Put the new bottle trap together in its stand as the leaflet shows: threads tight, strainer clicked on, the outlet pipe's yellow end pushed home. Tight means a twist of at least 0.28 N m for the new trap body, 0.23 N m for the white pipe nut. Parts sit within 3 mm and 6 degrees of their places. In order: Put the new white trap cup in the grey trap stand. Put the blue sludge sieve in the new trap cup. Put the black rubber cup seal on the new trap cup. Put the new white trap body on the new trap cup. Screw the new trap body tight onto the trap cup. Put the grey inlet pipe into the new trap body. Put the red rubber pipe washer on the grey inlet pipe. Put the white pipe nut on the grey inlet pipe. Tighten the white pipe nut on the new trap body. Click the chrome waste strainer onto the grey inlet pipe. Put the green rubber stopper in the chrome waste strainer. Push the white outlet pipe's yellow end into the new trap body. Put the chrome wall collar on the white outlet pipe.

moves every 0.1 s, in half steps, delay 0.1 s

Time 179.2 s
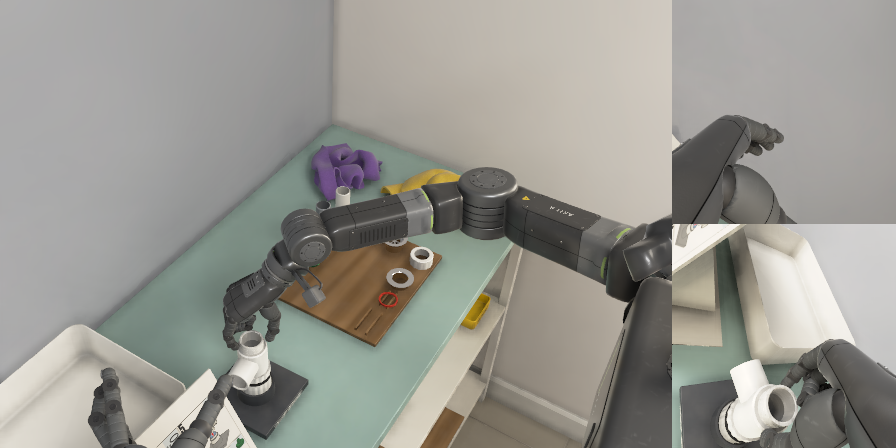C542 R469746451500600501411501455028t515517624i515576626m506543574r490540564l479539559e565695480 L461656362502483599600501498096t515512623i521394624m504394625r487393622l472396602e519733292

R503498499500414500500r500500502
R503498499499434502500
hold
R503498502500492500500
hold
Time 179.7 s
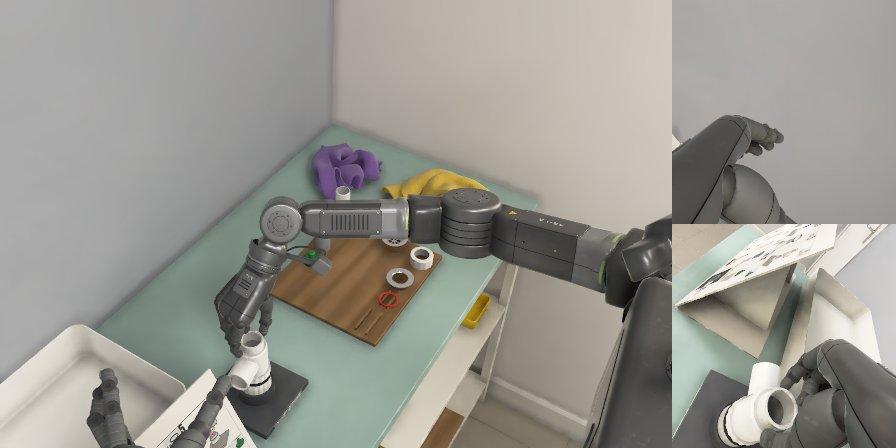C542 R469747450500600500439500421028t515517624i515576626m506543574r490540566l478539559e559696471 L461656362502483599600501498096t515512623i521394624m504394625r487393622l472396602e519733292

hold
Rt500504500i500495500
R503498499500502500500t500505500i500494500
Rt500505500i500494500
R503498502500504500500t500501500i500494500
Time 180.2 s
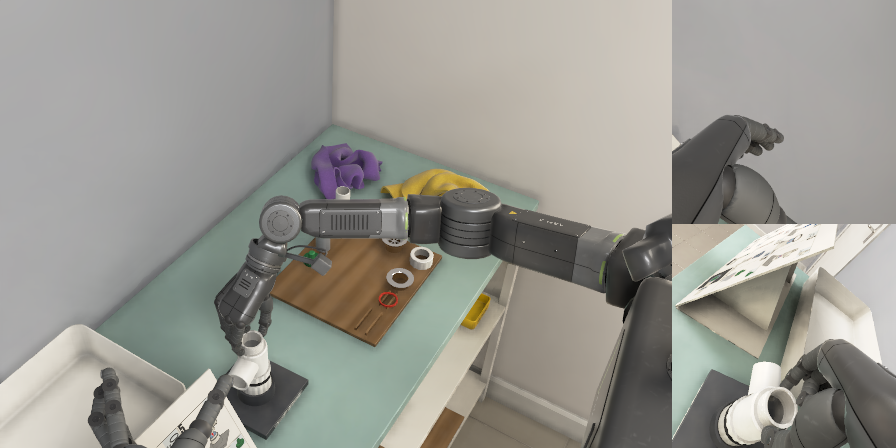C542 R469746450500600500438500421023t515520624i515572626m507543574r490540566l478539559e559696471 L461656362502483599600501498096t515512623i521394624m504394625r487393622l472396602e519733292

R503498502500508500500t500504500i501494499m500500499
R503498502500518500500t501510498i502490497m500500497r500500497l501501498
R503498502502542501500t501516497i502486496e528494535
R502498504500566500500i501487497m500500497r500500497l501501497
R503498502499578502500t502515497m500500497r500500497
